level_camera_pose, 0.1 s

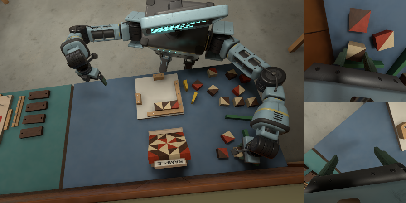R -395 766 459, 0 100 1, 96 0 -27, 110. L 374 879 74, 0 100 0, 10 0 99, 47. Base. Camera 937, -8 92 39, 100 9 0
R401692365500600501596500473110 L593720269500600500510500599047 B500500500

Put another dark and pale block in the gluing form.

L591711270500600500514500599038
